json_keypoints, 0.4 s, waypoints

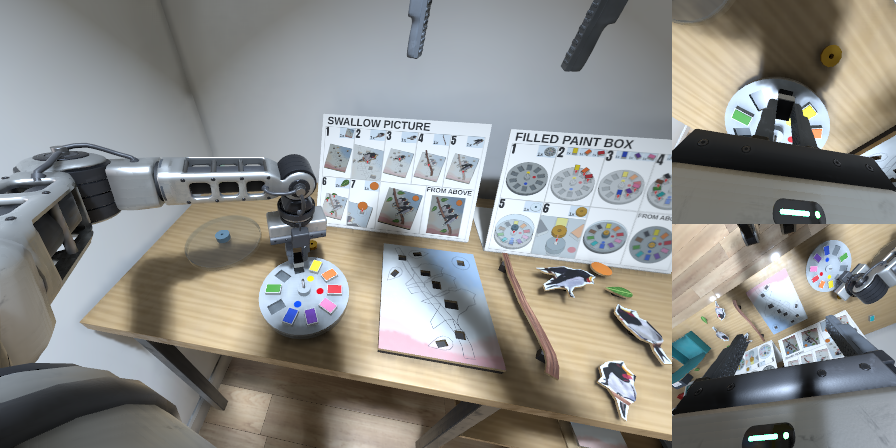R 403 29 475, 0 0 -100, 0 100 0, 110. L 429 277 65, -1 9 -100, 67 -74 -7, 21. Base. Head 25 42. Camera 116 35 509, 67 32 -67, 42 -91 0
{"right": {"points": [402.6, 29.2, 594.9, 402.7, -35.8, 474.9, 402.6, 94.2, 474.9]}, "left": {"points": [430.9, 266.8, 184.5, 443.0, 262.4, 63.4, 415.8, 292.5, 66.5]}, "base": [0.0, 0.0, 0.000], "head": [0.438, 0.733]}

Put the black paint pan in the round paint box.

{"right": {"points": [402.4, 29.1, 594.9, 402.4, -35.9, 474.9, 402.4, 94.1, 475.0]}, "left": {"points": [429.8, 267.1, 177.0, 435.5, 270.4, 56.7, 422.1, 285.2, 58.1]}}
